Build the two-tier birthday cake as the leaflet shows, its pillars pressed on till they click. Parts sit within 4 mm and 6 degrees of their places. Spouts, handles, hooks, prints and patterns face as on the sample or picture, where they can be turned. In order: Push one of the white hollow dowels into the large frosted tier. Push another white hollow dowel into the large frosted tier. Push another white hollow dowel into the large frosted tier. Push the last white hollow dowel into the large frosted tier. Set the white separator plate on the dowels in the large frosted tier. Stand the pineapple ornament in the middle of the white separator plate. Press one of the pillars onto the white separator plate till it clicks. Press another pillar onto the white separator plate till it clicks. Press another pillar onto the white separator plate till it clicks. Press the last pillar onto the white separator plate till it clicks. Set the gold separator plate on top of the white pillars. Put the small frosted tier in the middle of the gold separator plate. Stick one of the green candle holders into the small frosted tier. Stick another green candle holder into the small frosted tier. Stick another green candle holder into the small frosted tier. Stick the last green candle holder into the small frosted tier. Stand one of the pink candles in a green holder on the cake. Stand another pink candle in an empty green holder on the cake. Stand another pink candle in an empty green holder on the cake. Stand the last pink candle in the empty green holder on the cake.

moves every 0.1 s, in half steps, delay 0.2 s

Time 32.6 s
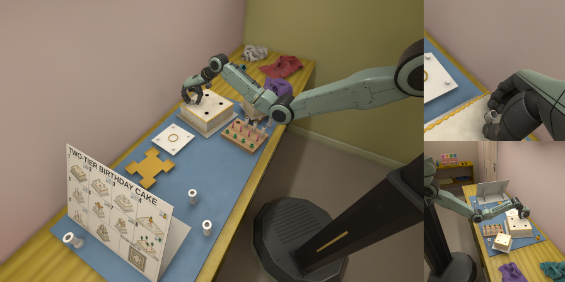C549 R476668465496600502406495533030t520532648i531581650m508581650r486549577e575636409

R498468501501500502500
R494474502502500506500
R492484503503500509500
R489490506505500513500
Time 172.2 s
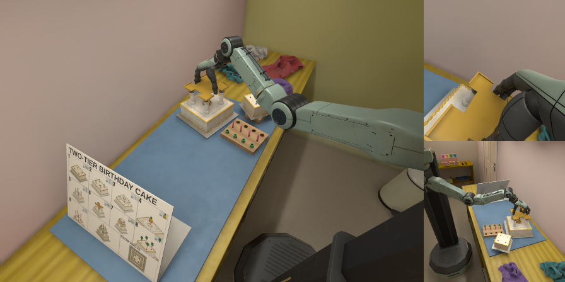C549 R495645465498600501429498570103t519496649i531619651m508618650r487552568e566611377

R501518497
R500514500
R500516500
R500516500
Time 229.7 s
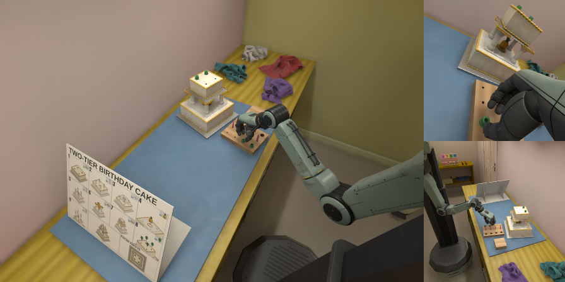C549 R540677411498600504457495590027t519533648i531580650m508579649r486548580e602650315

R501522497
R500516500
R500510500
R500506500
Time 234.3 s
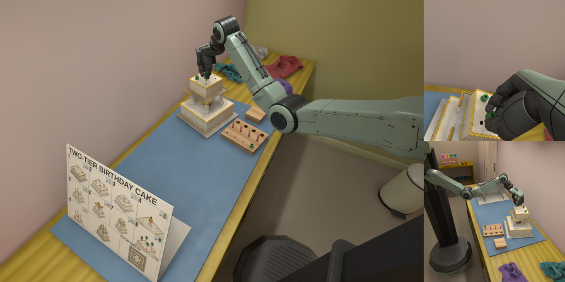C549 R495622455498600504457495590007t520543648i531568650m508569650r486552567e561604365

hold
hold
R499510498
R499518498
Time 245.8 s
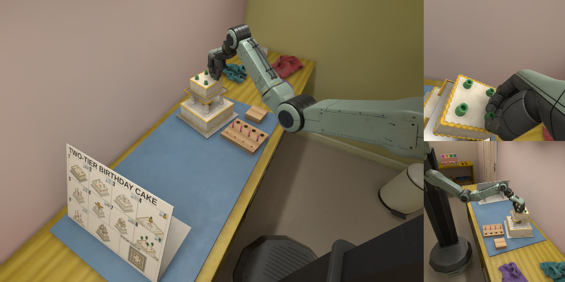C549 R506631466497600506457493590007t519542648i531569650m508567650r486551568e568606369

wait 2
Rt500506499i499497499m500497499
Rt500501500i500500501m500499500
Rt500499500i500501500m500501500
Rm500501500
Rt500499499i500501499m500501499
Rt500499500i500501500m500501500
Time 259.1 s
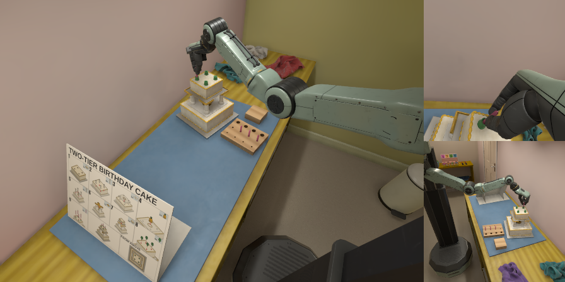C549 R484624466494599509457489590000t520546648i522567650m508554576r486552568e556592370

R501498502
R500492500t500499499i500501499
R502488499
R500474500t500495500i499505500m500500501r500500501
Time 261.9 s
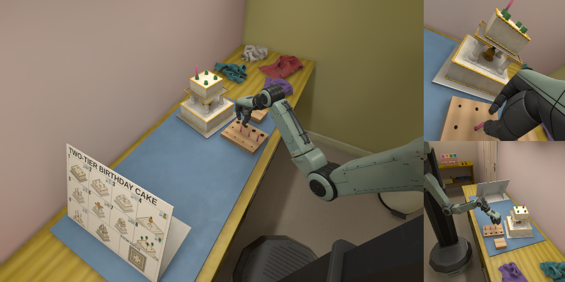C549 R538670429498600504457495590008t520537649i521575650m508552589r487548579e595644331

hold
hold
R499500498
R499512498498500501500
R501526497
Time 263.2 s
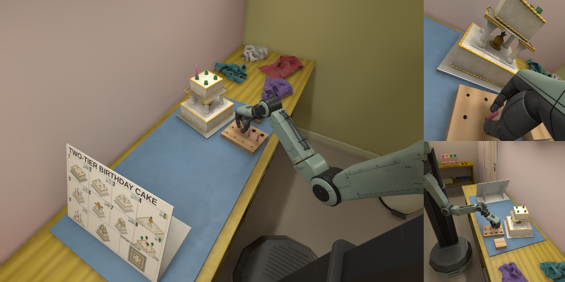C549 R538682428498600503457496590008t520537649i521575650m508552589r487548579e597646328

Rt500506500i500496500
hold
Rt500505500i500496500
Rt500505500i501496500
Rt500505500i501496500
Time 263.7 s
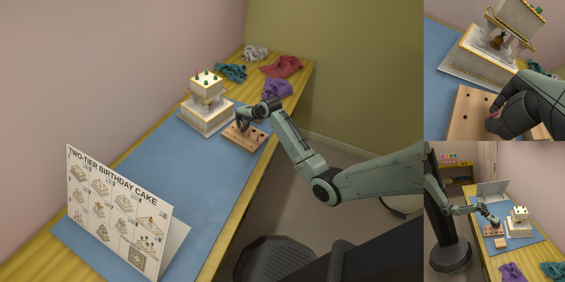C549 R538682428498600504457496590001t520542649i521572650m508552589r487548579e597646328

Rt500505500i501496500
Rt500503499i500497499
Rt500505498i500494498m500500496r500500497
Rr500500496
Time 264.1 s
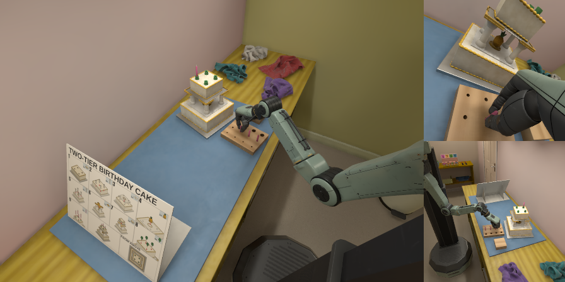C549 R538681428498600504457496590000t520546650i522569651m508552589r487548579e597646328

Rt500507498i501493498m500500496
Rt501507498m500500496r500500497
Rm500500496r500500497
hold
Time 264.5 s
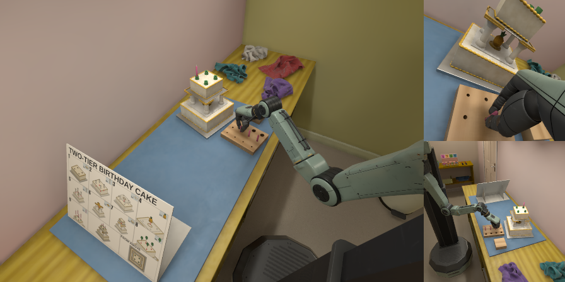C549 R538682428498600504457496590000t519546649i522568650m508553585r487548576e597646328

Rm500500497r500501497
R500498500t501509498i501492498
R500484500t502513496i502488496m500501497r500501498
R500466500t502514495i502487495m500501497r500501498
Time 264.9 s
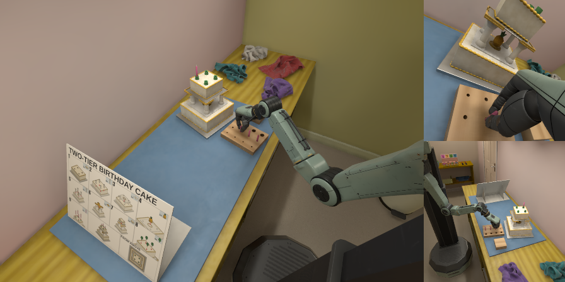C549 R538682428498600504457496590000t519546649i522568650m508553581r487549572e597646328

R500450500t502514495m500501497r500501498
R498438501r500501498
R496424506i502487496m500500498r500501498
R491412510
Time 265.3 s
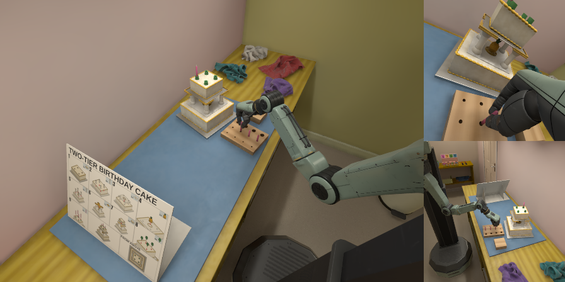C549 R538673428498600504457495590000t520547649i522568650m508554577r487550569e596645329

R483402519
R477402525
R473404531
R468408535
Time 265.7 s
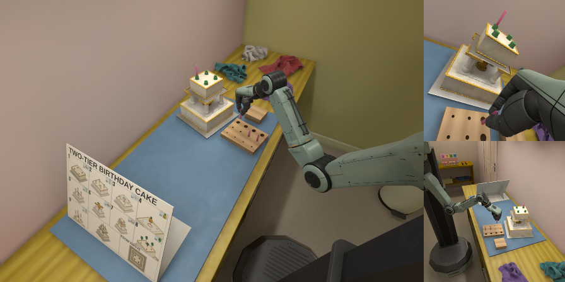C549 R536656431498600504457495590000t520547649i522568650m508554576r487551568e591641337

R464412541
R460418547
R453424553
R449428557
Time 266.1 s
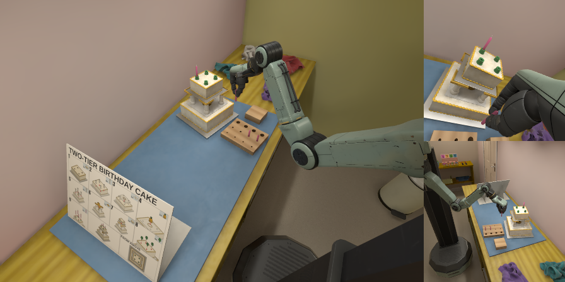C549 R528633440498600503457496590000t520547649i522568650m508554576r487551568e582630351

R445436560
R444446563
R441458566
R441468566
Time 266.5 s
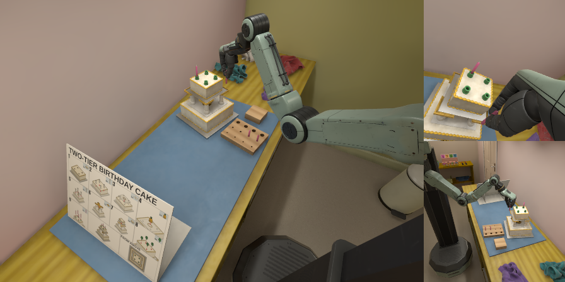C549 R516619453498600503457497590000t520547649i522568650m508554576r487551568e572614364

R445482560
R453496553
R458504549
R463510543503500503500
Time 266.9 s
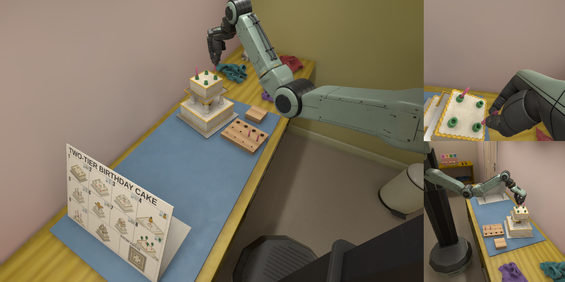C549 R504613466499600502457497590000t520547649i522568650m508554576r487551568e565595374

R468514535
R479516525
R490514514
R496510506
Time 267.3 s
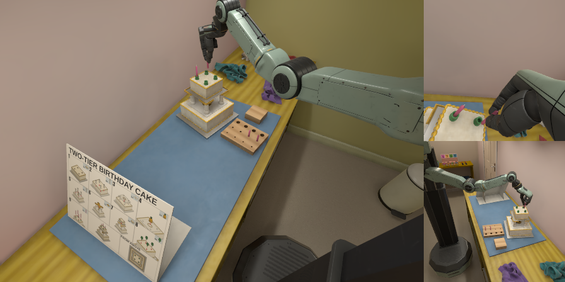C549 R496614475498600503457497590000t520547649i522568650m508554576r487551568e561581378

hold
hold
hold
R501510502503500503500
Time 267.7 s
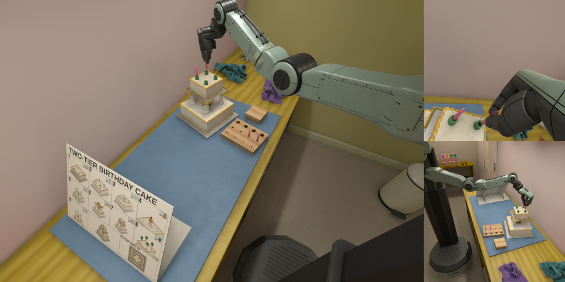C549 R495616476497600503457496590000t520547649i522568650m508554576r487551568e560579379

R501520504507500506500
R503522501
R502520499
R500518500
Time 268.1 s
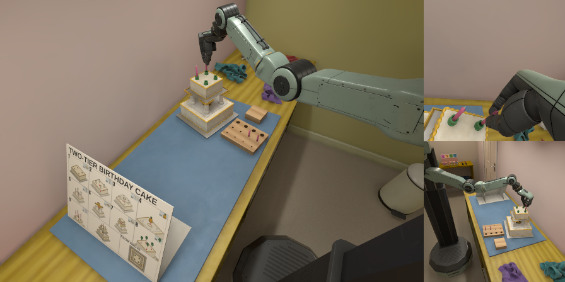C549 R495619477495600506457492590000t520547649i522568650m508554576r487551568e561583378

R500520500
R500518500
R502516499
R502512499
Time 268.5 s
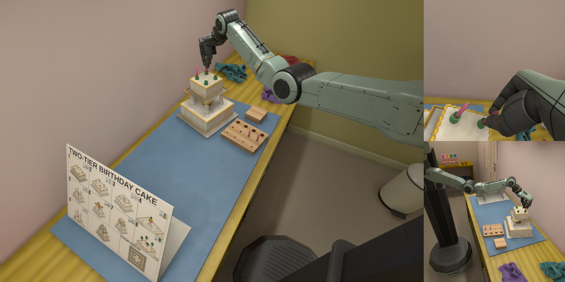C549 R495623477495600506457492590000t520547649i522568650m508554576r487551568e561585377

R500512500
R500514500
R500514500
R500516500
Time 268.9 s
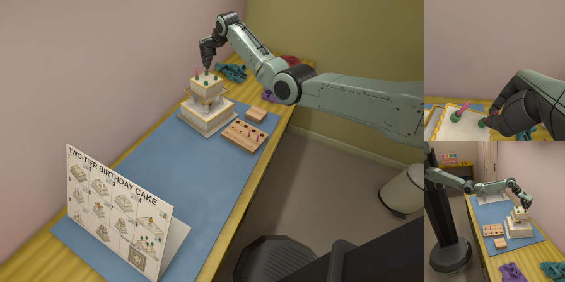C549 R495623477494600507457491590000t520547649i522568650m508554576r487551568e562586377

R500516500
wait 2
R501512502t501506498i501493498
R503508501t501500500i500499500
R502504499t500499500i500501500
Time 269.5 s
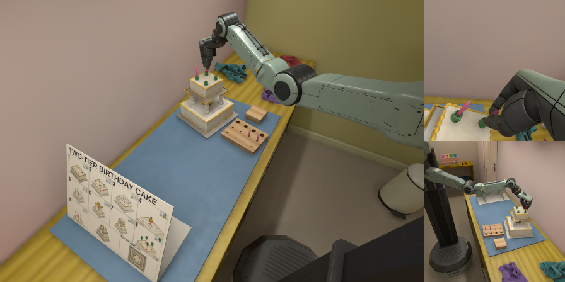C549 R495624477494600507457491590000t519547648i522568650m508554576r487551568e562586377

R500498500
R498490501t500500499i500501500
R500486500t500499500
R502474499t500495500i499505500m500500501r500500501
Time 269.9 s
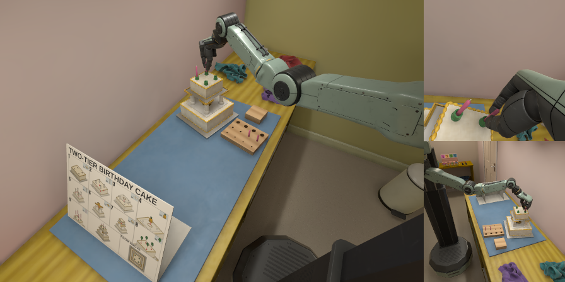C549 R495625477495600506457492590000t519545649i521570651m508554576r487551568e562586377

R502462499t500491500i499506499m500500502r500498506
R501452497t500493500m500499508r500497508
R506448493t500497500i500502500m500499505r500498508
R520454478m500499508r500500506
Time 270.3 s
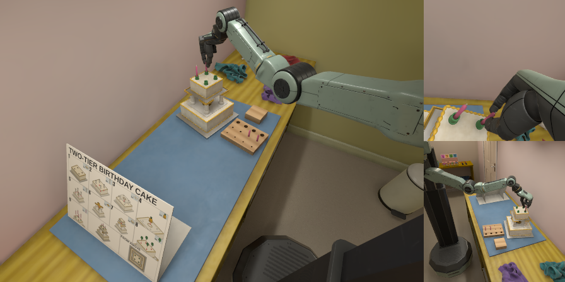C549 R495619477494600507457492590005t519540649i521574650m508554577r487550570e561584377

R534466464499500498500i500499500m500500506
R545486454m500500506r500500502
R549500448497500499500
R551514443
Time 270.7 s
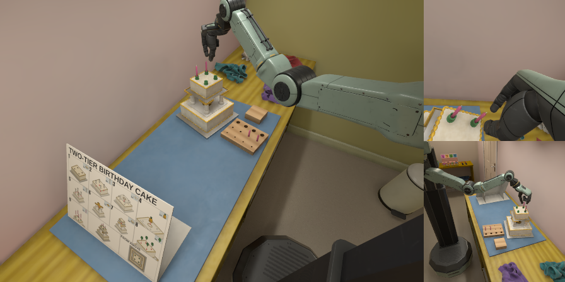C549 R498610473495600507457492590008t519537649i521576650m508552585r487549578e562588376

R558526436
R564540432497500497500
R564550432
R561558435
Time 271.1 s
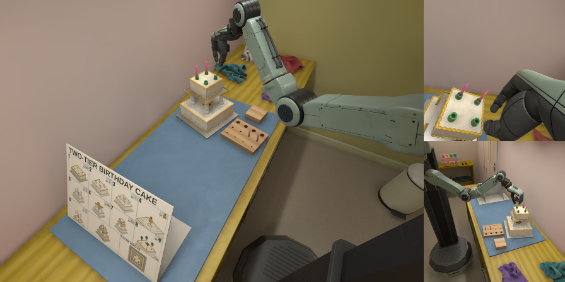C549 R511611460495600507457492590008t519537649i521576650m508553589r487548579e569605370

R560566436497500497500
R556570439
R553574442
R550578445
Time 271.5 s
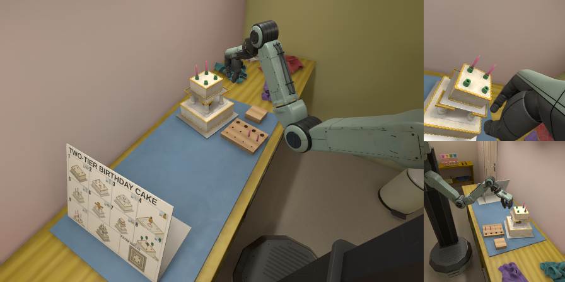C549 R525623445496600506457493590008t519537649i521576650m508553589r487548579e578622359

R547582449497500497500
R545584454
R542588457
R539590460
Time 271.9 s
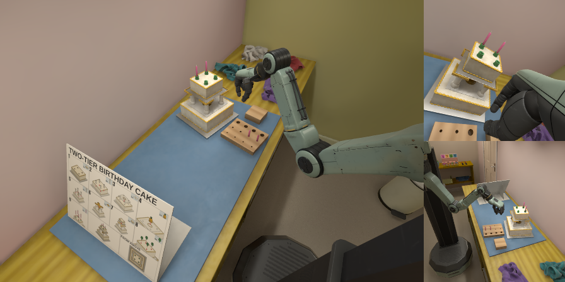C549 R536640433497600505457494590008t519537649i521576650m508553589r487548579e588636344

R534590464
R528584471497500499500
R518570479
R510552488
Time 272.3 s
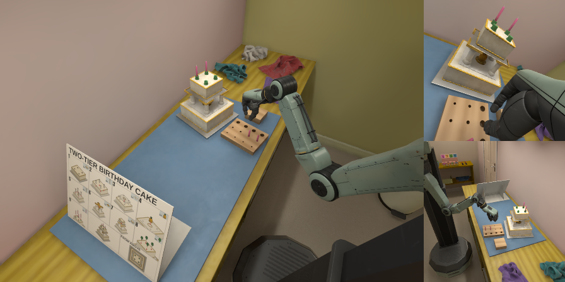C549 R545660425497600505457495590008t519537649i521576650m508553589r487548579e597645329

R508534493
R505518496
hold
hold
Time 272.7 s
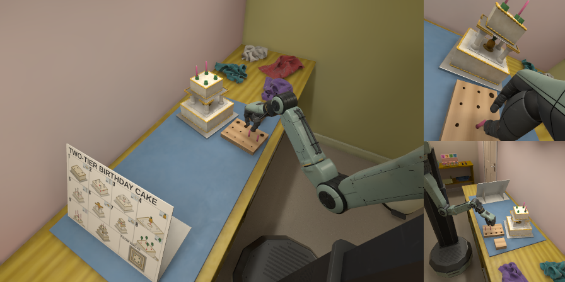C549 R548672421498600504457496590008t519537649i521576650m508553589r487548579e601648322

R500502500
R499512498
R499526496
R499534496
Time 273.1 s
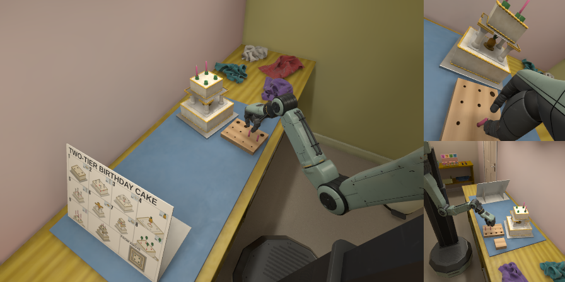C549 R548673421498600504457496590008t519537649i521576650m508553589r487548579e601648322

R499536498
R500528500
R500518500
hold
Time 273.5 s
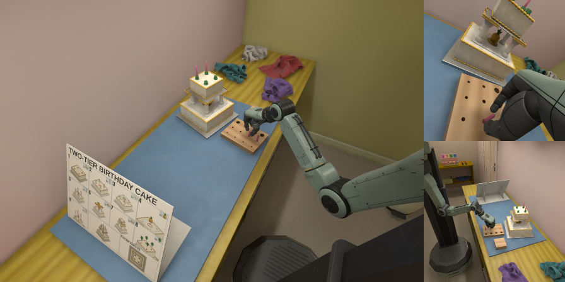C549 R548680421498600504457496590008t519537649i521576650m508553589r487548579e602649319

R502502499
hold
hold
Rt500502500i500498500
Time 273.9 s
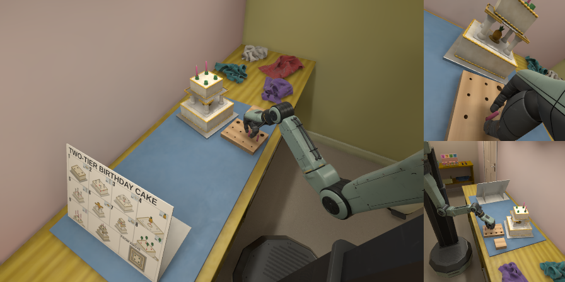C549 R548682421498600504457496590008t519537649i521576650m508553589r487548579e603649319

Rt500505500i501495500
hold
Rt500505500i501495500
Rt500504500i500495500
Rt500504500i500495500
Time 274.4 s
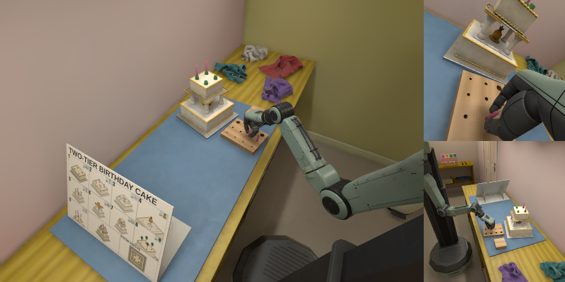C549 R548682421498600504457496590002t520541649i522572650m508553589r487548579e603649319

Rt500502500
Rt500503499i500496499r500500499
Rt501506498i501495498m500500496r500500497
Rr500500496
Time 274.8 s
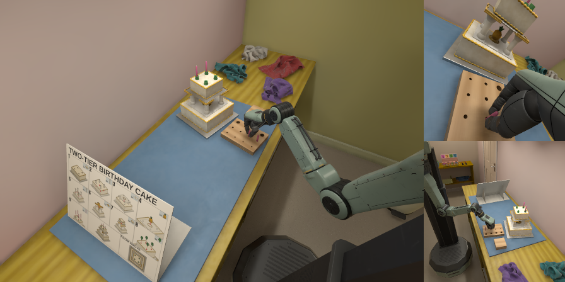C549 R548682421498600504457496590000t519544649i522568651m508553589r487548579e603649319

Rt500507498i501493498m500500496
Rm500500496r500500497
Rm500500496r500500497
R500498500t501508498i501492498m500500496r500500497
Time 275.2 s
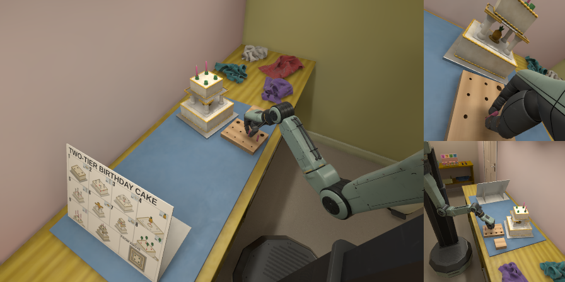C549 R548682421498600504457496590000t520545649i522568650m508553585r487548576e603649319

R500484500t502512497i502488496m500500497r500501497
R500466500t502514496i502486495m500500497r500501497
R500450500m500501497r500501497
R498440501m500501497
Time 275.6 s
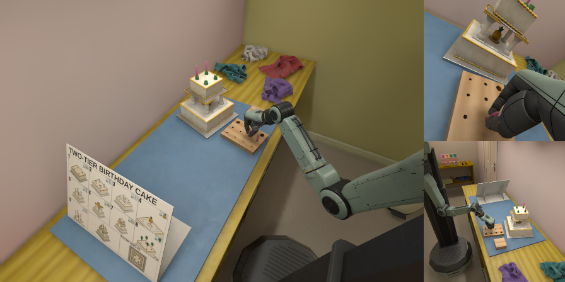C549 R548681421498600504457496590000t519545649i522567651m508553580r487549572e602649319

R493424505r500501498
R488412509
R481406511499500498500
R474404516m500500499r500501499
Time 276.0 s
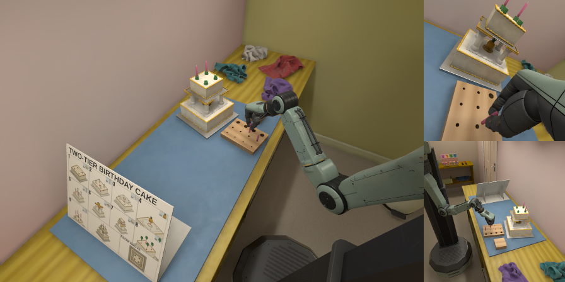C549 R547667421498600504457495590000t519545649i522567650m508554577r487550569e600647323

R466404523
R461408527500500500500
R455414529
R450416531
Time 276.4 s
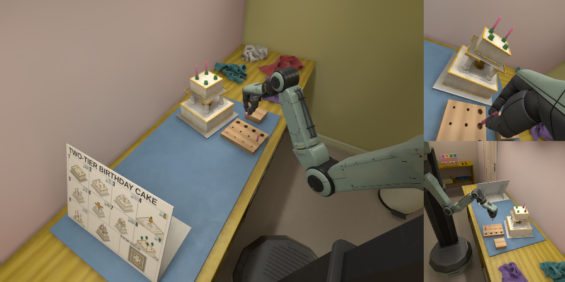C549 R543649424498600504457495590000t519545649i522567650m508554576r487551568e592642336

R443422536502500499500
R438428540
R433436544
R430444547
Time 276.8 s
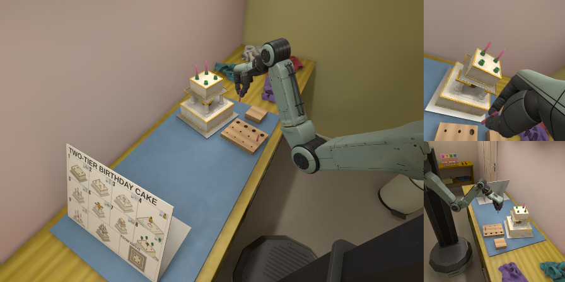C549 R531628432499600505457495590000t519545649i522567650m508554576r487551567e581631350

R424454549
R420466550503500501500
R421482552
R424498549
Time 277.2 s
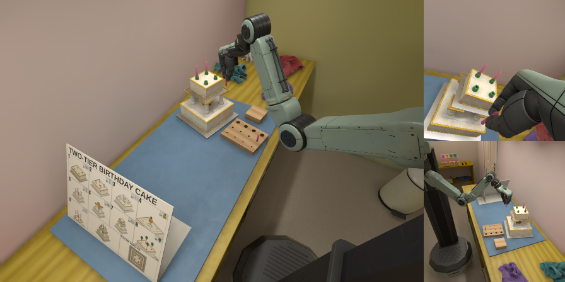C549 R515615442499600504457496590000t519545649i522567650m508554576r487551567e569616361

R440510539504500501500
R459516528
R476516515
R488512509
